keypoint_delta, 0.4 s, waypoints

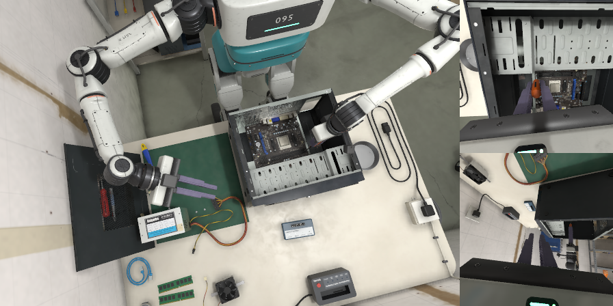R -63 782 64, 83 53 -16, 19 0 98, 16. L 311 951 261, -5 100 -2, -93 -5 -37, 20. Base. Camera 1802, -1 97 22, 100 1 0

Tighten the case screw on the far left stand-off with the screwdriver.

L501502500518501514482499493 B500500500
